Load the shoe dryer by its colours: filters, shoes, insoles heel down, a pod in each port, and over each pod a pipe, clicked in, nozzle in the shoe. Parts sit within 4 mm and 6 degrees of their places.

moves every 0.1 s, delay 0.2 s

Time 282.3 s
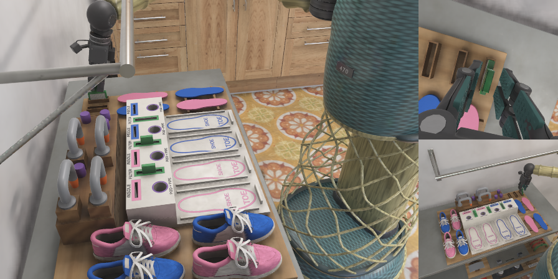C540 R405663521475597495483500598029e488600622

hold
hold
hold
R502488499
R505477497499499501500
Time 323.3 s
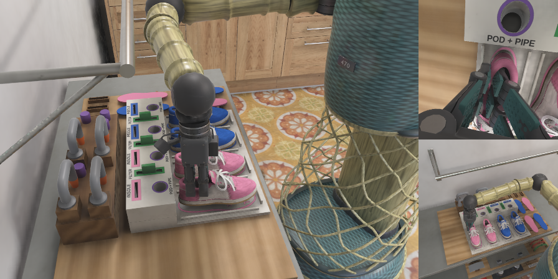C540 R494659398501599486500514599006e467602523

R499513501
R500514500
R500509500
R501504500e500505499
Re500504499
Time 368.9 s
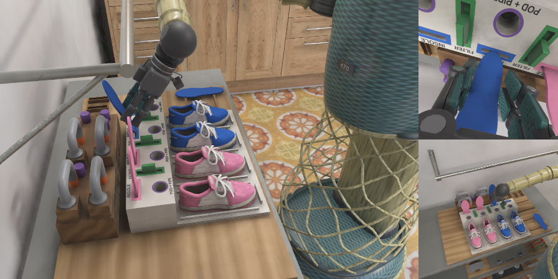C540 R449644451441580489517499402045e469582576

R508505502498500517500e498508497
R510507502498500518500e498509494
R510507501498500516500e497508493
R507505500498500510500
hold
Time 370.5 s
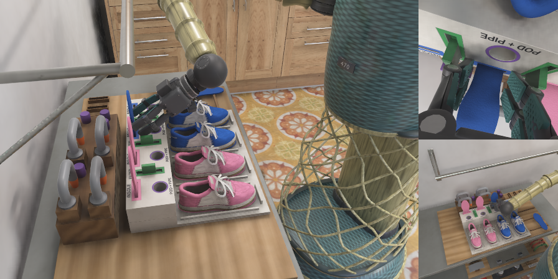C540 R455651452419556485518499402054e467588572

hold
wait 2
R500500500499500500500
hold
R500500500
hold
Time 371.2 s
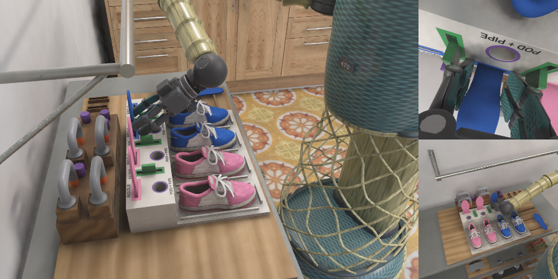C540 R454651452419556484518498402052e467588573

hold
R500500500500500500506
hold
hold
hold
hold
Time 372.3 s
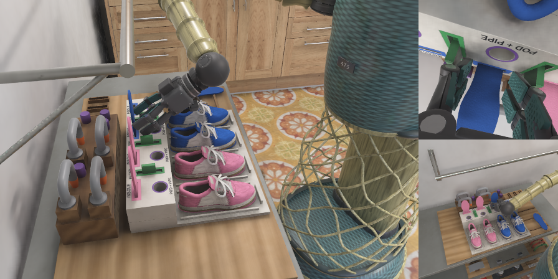C540 R458649453419556484518498402058e468588573

R520485528502500485500e509488532
R518496532503500482500e512494538
R516501533503500481500e514498540
R515503534503500481500e515500540
R514502534503500481500e516500539
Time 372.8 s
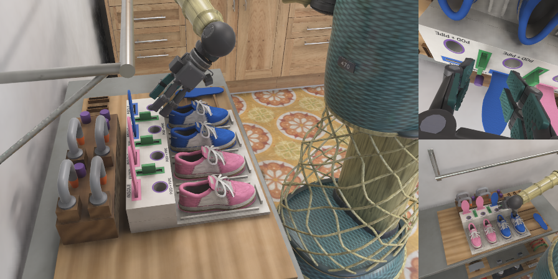C540 R468644468437576487518498402052e473584590

R514504533503500481500e517502537
R514505534503500480500e518504536
R514504534503500481500e518504534
R514505534503500481500e518504532
R514506533504500481500e518506529
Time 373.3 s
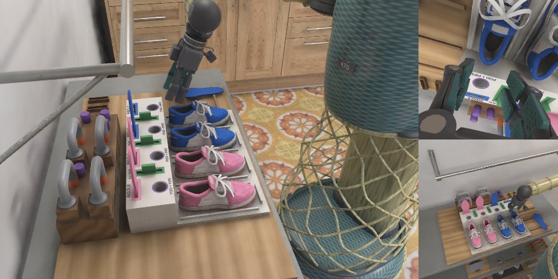C540 R476646486466594492518498402052e481585610

R514507533504500480500e518507527
R515509532503500480500
R514509532503500481500
R515512531504500481500
R516514531504500481500
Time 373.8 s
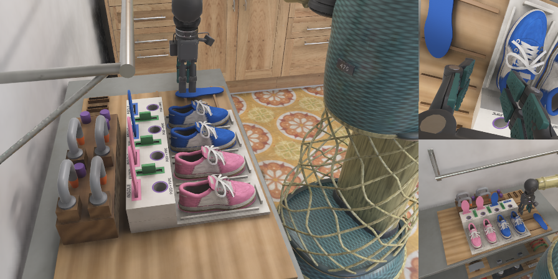C540 R483651504500600498518498402052e491589625

R515515531504500481500
R516515531504500481500
R515514530504499481500
R515515530504499481500
R515515529503500482500
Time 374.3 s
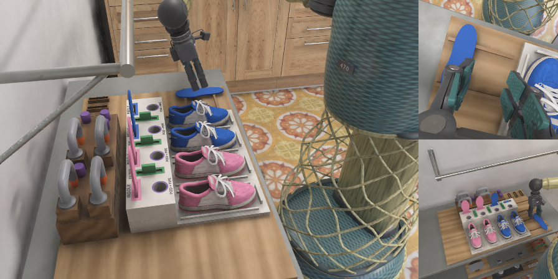C540 R491659521535594506518499402052e498593634

R513512524503500485500
R510509519503500488500
R506505510
R502502503501500498500
hold
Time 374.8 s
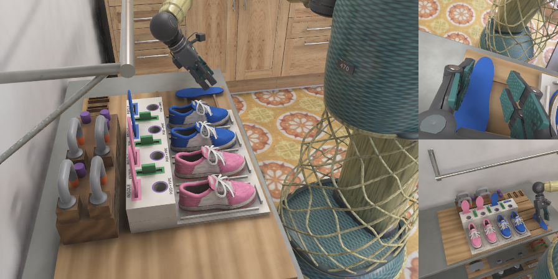C540 R497665533556582510518500402052e503596639

R500499499
hold
hold
R500508501
R500516502
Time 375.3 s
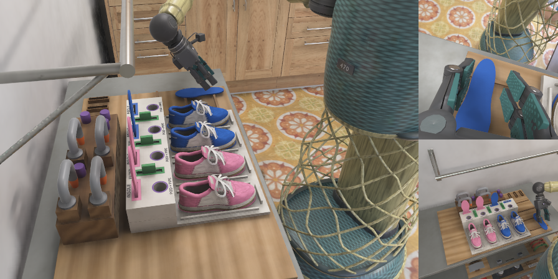C540 R497665533557582510518500402052e503596639

R501519502
R501517501
R500510500
hold
hold
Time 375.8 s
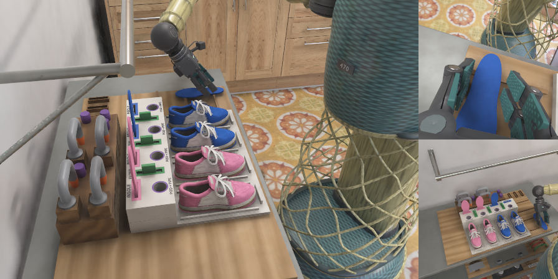C540 R497673534557582510518500402052e502598639

R501499500500500501489
hold
hold
hold
hold
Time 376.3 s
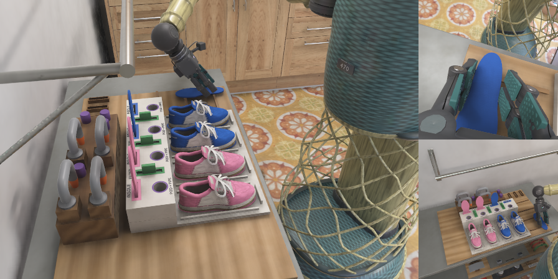C540 R497673534556582510518500402044e503598639

hold
R500487499e502502502
R499475498500500501500
R491468489499500506500
R481467479498500512500
R474471472497500516500
R473477470497500518500
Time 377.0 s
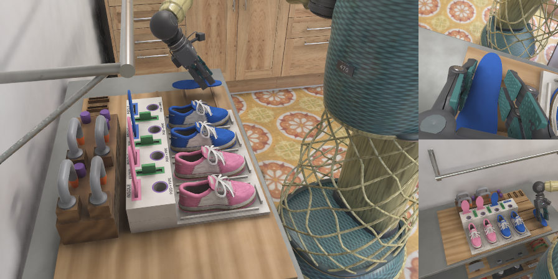C540 R493661529548587509517500402044e502595638

R472480469497500519500e485492485
R471482468497500520500
R471483469496500520500
R471483469496500520500
R471482470497500520500
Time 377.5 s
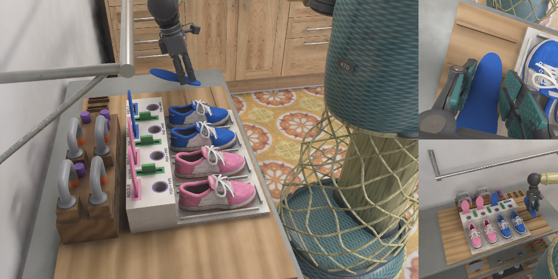C540 R477650513516599503518500402044e494590629

R471483469497500519500e486492481
R470484469496500519500e486493480
R471486469496500520500e487493480
R471489470497500520500e488493480
R472493470497500520500e487498478
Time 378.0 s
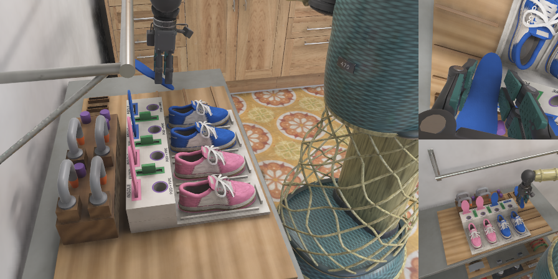C540 R461640496480598496518499402044e486584618

R471496470497500520500
R472502470497500519500
R476507474497499517500
R481508480497499513500e492507486
R490506490498500508500
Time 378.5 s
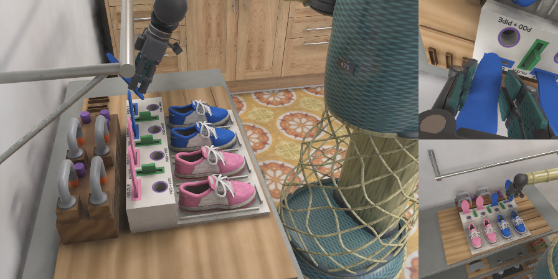C540 R447639480449586491518500402044e479583606

hold
hold
hold
hold
hold
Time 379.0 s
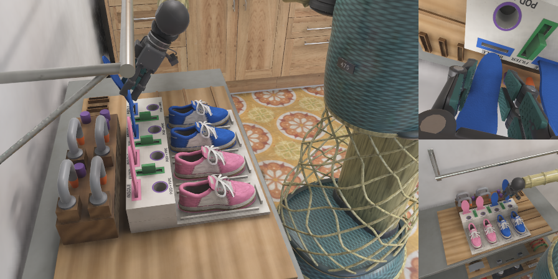C540 R444640478443582489518499402044e478585604

hold
R500500500
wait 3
R502504500
R504509501499501500500
R503509501
R501506500
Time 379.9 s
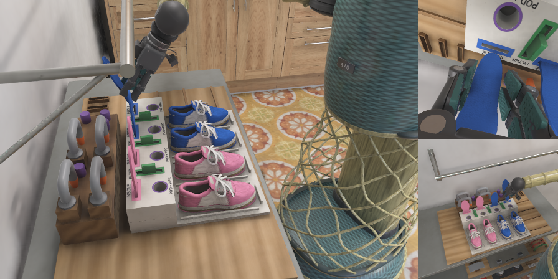C540 R444642478443582489518499402044e478585604

R500503499500500503500
R500504499499500506500
R503506500498500511500
R507506502497500516500e501511503
R511506502498500518500e500514501
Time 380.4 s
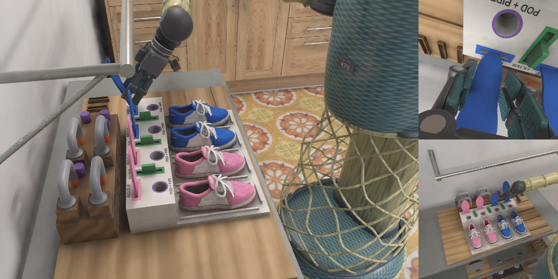C540 R445645478438578488517499401045e479587605

R510506501498500517500
R506504500498500510500
hold
hold
hold
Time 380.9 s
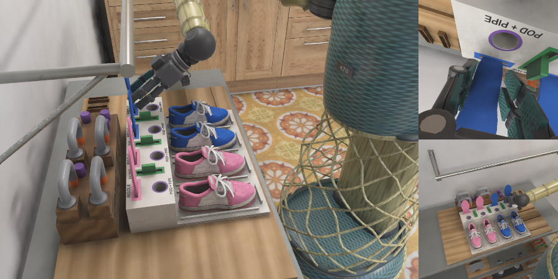C540 R449648479421559485517498402044e478592605

hold
hold
R501499499
R501498499
hold
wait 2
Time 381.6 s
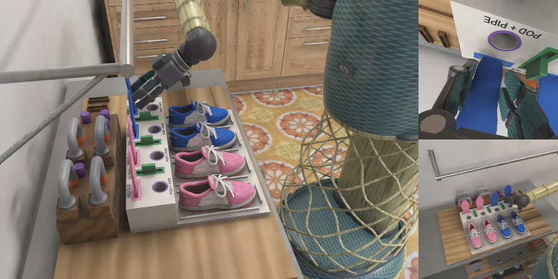C540 R449647479421559485517498402044e478591605

R501504500500500501500
R502507500500500502500
R502508499
R502507499500500501510
R501505500500500501509
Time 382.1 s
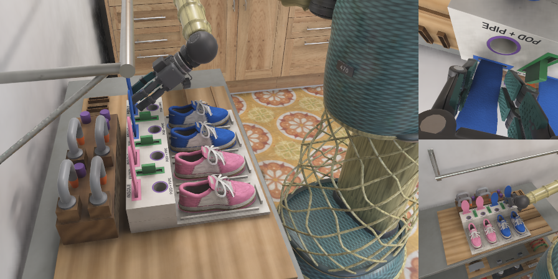C540 R449649479420558485517498402044e478592604

R501502500
hold
R501500500500500500496
hold
hold
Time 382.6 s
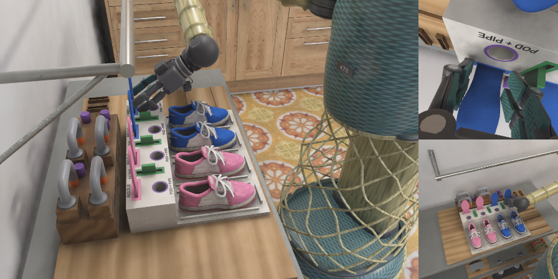C540 R450651479419557485517498402052e478593604

hold
R500500500
R499500501
hold
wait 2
R500500500500500500506
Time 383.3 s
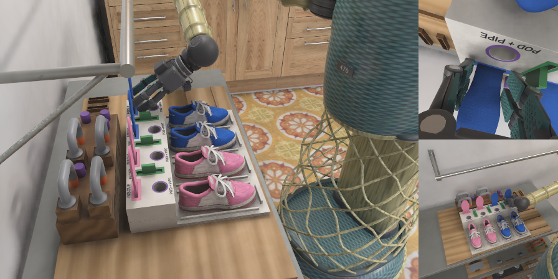C540 R449651479419557485517498402052e478593604

hold
hold
hold
R501499499
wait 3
R509495501
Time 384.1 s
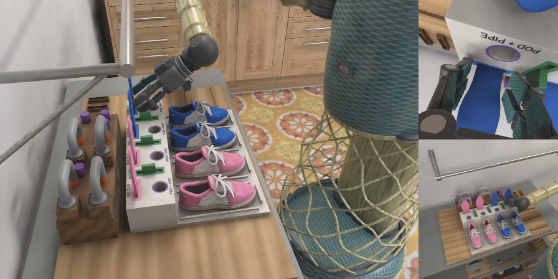C540 R449651479419557485517498402058e478593604

R518488503
R519473506495503497500e506494512
R513459508489506494482e511492519
R504452511483510490500e515490526
R495451512478513486500
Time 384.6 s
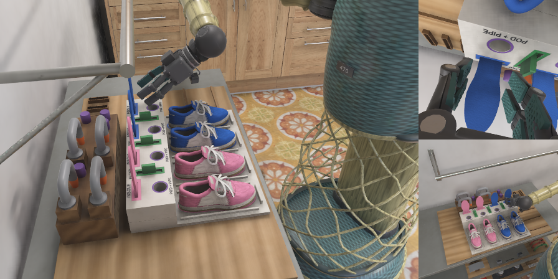C540 R456640482421559483513490401055e481590609

R483458512477515484500
R473468511478517483500
R464487508480518482500
R460505506483518481500e502508504
R461523504487517481500
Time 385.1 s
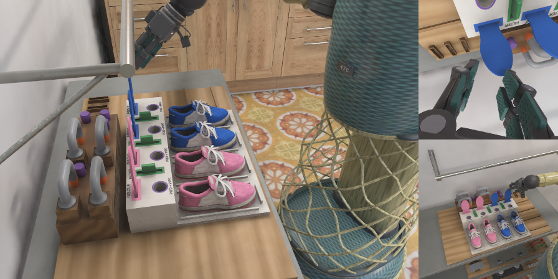C540 R446622488436573478477454414040e488586620

R464535502490516481500
R468537498493515481500
R472533494496515481500
R478527490498515481500e482507471
R483521485499516481500
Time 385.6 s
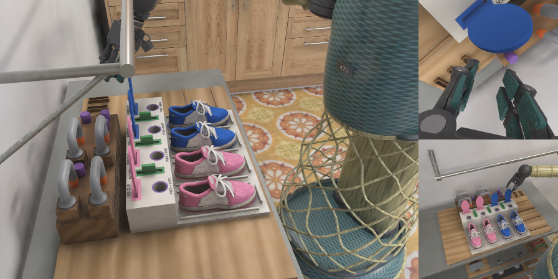C540 R426639488460590481436458436040e484591614

R490518481500517482500
R497513476502519483500
R505508473504520484500e481499457
R508502472506520485500e483498457
R508496476506518488500e487497463
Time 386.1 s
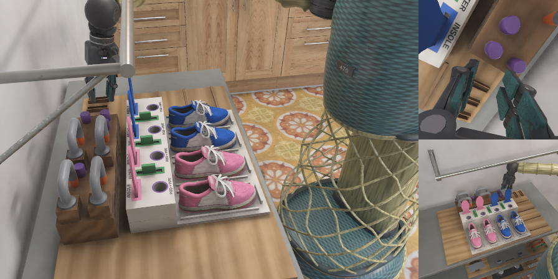C540 R422648477487599491409485462040e474592594

R506492482505514492500
R503493490503507496500
R501497497501502498500
hold
hold
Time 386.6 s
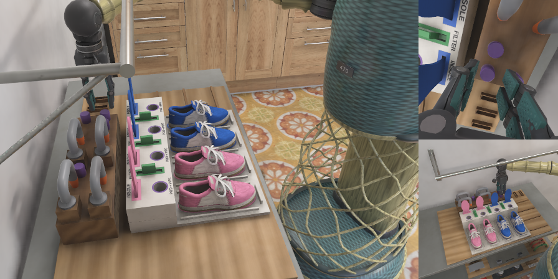C540 R425646469500600500402500482040e469590581

R500508501
R500516502500500501500
R500519502
R500516501e500509502
R500509500
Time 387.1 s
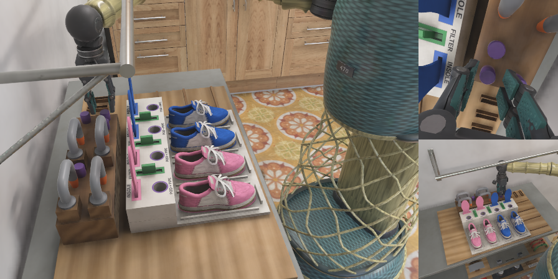C540 R424651470500600500402500481040e470592582

hold
R501500500
R501500500500500500479
hold
hold
